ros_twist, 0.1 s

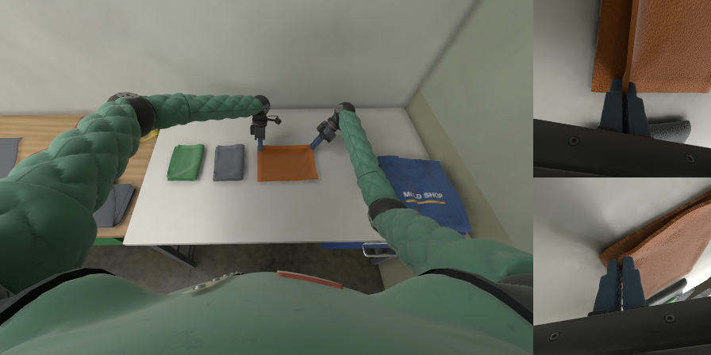R 819 -227 853, -28 57 -77, -94 0 34, 4. L 806 30 855, -34 1 -94, -94 0 34, 3. Base. Head 0 58. Camera 137 -2 1674, 52 0 -85, 0 -100 0

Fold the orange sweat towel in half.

right_twist: {linear: {x: 0.000, y: 0.000, z: 0.000}, angular: {x: 0.00, y: 0.00, z: 0.00}}
right_gripper: {position: 0.013}
left_twist: {linear: {x: 0.001, y: 0.001, z: 0.004}, angular: {x: 0.00, y: 0.00, z: 0.00}}
left_gripper: {position: 0.013}
cmd_vel: {linear: {x: 0.000, y: 0.000}, angular: {z: 0.00}}
head: {pan: 0.00, tilt: 0.00}
